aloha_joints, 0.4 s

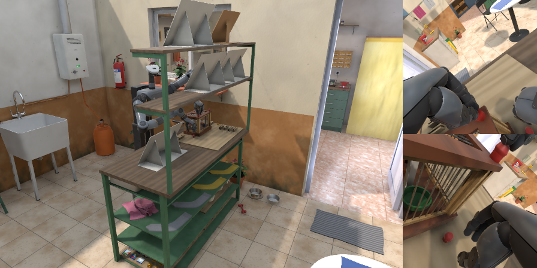R joints 37 42 -48 123 35 -76 39, 521 -27 995, 0 0 -100, 85 53 0, 28, tips 17 25 123, 26 70 125, 6 70 124, -13 40 67. L joints 122 62 -108 105 -94 60 -106, 551 61 1146, 0 -1 -100, -100 -5 0, 0, tips 17 -41 123, 24 -51 125, 6 -49 123, -13 -41 66. Torso joints 711. Base. Camera 1816 -1953 1857, -49 80 -36, 85 52 0
[2.128, 1.079, -1.877, 1.836, -1.644, 1.039, -1.856, 0.00, 0.017, -0.041, 0.123, 0.024, -0.051, 0.125, 0.006, -0.049, 0.123, -0.013, -0.041, 0.066, 0.638, 0.737, -0.839, 2.151, 0.614, -1.327, 0.676, 0.30, 0.017, 0.025, 0.123, 0.026, 0.070, 0.125, 0.006, 0.070, 0.124, -0.013, 0.040, 0.067, 0.711, 0.000, 0.000, 0.000]

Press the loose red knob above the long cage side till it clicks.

[2.112, 1.063, -1.894, 1.834, -1.661, 1.017, -1.840, 0.00, 0.022, -0.076, 0.105, 0.022, -0.030, 0.115, 0.006, -0.032, 0.114, -0.013, -0.041, 0.061, 0.643, 0.735, -0.838, 2.142, 0.620, -1.325, 0.672, 0.30, 0.017, 0.024, 0.123, 0.025, 0.069, 0.125, 0.006, 0.070, 0.124, -0.013, 0.040, 0.067, 0.710, 0.000, 0.000, 0.000]
